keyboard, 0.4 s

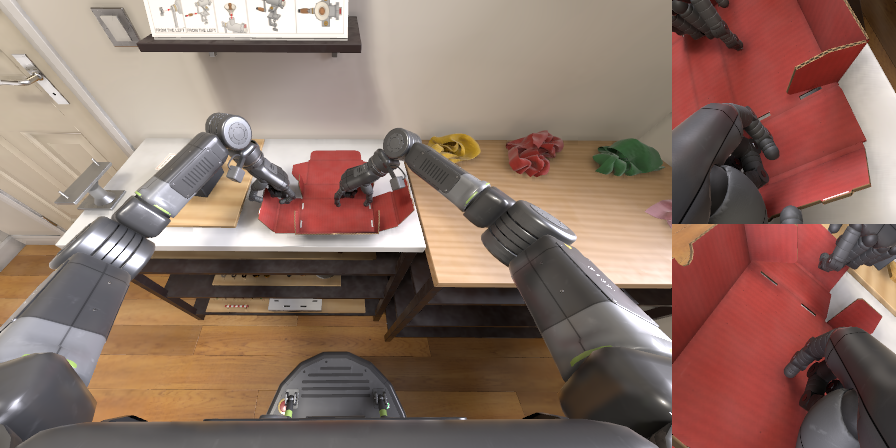R 51 521 464, -1 100 1, -100 -1 2, 45, tips 11 6 123, 15 89 124, 6 44 74, -10 40 66, -22 39 60. L -183 493 440, -31 95 -5, -93 -31 -18, 27, tips 16 -18 106, 16 -75 107, 6 -43 74, -10 -40 66, -22 -39 60. Base. Camera 537, 0 80 60, 100 0 0

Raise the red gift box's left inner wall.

R> z3 index 0 1 0 L> a30 r2 w1 i2 l12 x3 thumb 1 1 0
